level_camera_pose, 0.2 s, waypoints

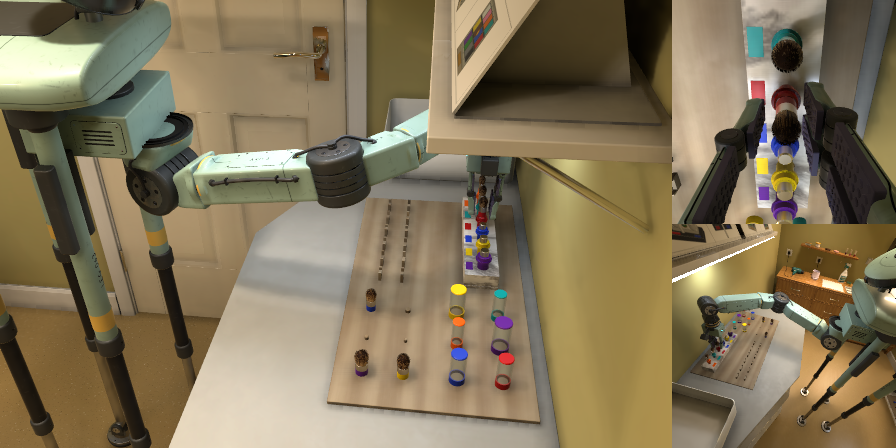R 284 772 1156, -1 100 0, 99 1 -14, 29. Base. Camera 868, -2 57 82, 100 3 0
R571693539499600500599501486029 B500500500

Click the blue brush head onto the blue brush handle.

R569682537500600500599500485029
